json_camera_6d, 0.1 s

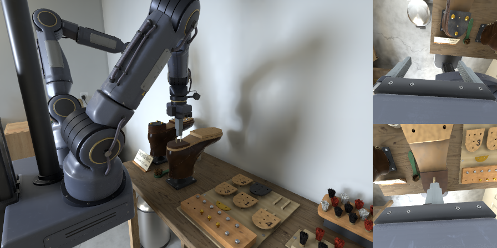R -30 36 802, 0 96 27, 62 21 -75, 0. L -269 -131 978, 0 96 26, 63 20 -75, 110. Base. Camera 473, 0 -96 -27
{"right": {"position": [-0.030, 0.036, 0.802], "rotation": [0.783, -0.167, 0.600, 0.623, 0.206, -0.755], "gripper": 0.000}, "left": {"position": [-0.269, -0.131, 0.978], "rotation": [0.776, -0.169, 0.607, 0.630, 0.204, -0.749], "gripper": 0.110}, "base": [0.000, 0.000, 0.000]}

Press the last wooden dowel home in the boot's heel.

{"right": {"position": [-0.022, 0.042, 0.810], "rotation": [0.782, -0.166, 0.600, 0.623, 0.205, -0.755], "gripper": 0.000}, "left": {"position": [-0.269, -0.132, 0.978], "rotation": [0.776, -0.169, 0.607, 0.630, 0.204, -0.749], "gripper": 0.110}, "base": [0.000, 0.000, 0.000]}
